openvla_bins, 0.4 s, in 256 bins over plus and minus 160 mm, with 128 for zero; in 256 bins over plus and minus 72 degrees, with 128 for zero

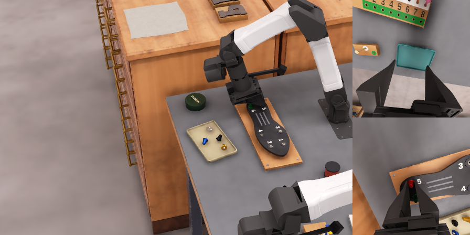R 279 -51 1893, 33 68 65, 13 65 -75, 17. L 275 350 1341, 5 73 69, 20 67 -72, 75. Camera 2048, -6 -75 -66

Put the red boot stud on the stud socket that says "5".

128 128 128 133 193 185 46 128 128 128 128 128 128 255
